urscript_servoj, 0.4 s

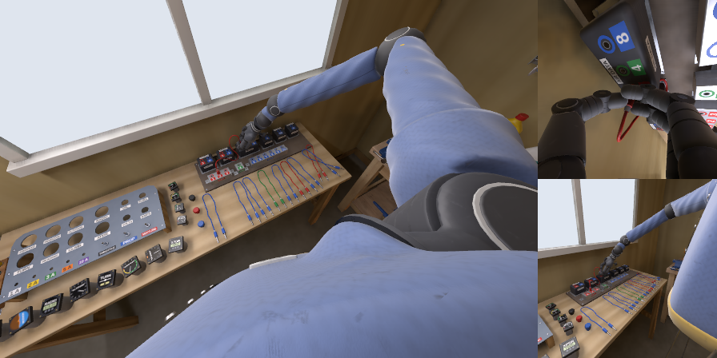R joints 88 44 -123 96 -19 -8 -22, 877 -182 97, 42 42 -80, -88 41 -25, 0, tips 0 -11 157, 15 0 156, -15 15 161. Torso joints 904. Base. Head -24 57. Camera 121 -36 856, 50 -22 -84, -40 -92 0
servoj([1.5402, 0.7659, -2.1442, 1.6781, -0.3375, -0.1337, -0.3900])
rq_move(255)
set_thumb([0.000, -0.011, 0.157])
set_index([0.015, 0.000, 0.156])
set_middle([-0.015, 0.015, 0.161])
set_torso([0.904])
set_base([0.000, 0.000, 0.0000])
set_head([-0.4109, 0.9875])

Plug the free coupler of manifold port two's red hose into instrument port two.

servoj([1.5862, 0.6600, -2.1632, 1.6033, -0.5661, -0.0714, -0.2888])
set_thumb([0.000, 0.007, 0.145])
set_index([0.015, -0.007, 0.151])
set_middle([-0.015, -0.006, 0.149])
set_torso([0.903])
set_base([0.000, 0.000, -0.0001])
set_head([-0.4091, 0.9870])
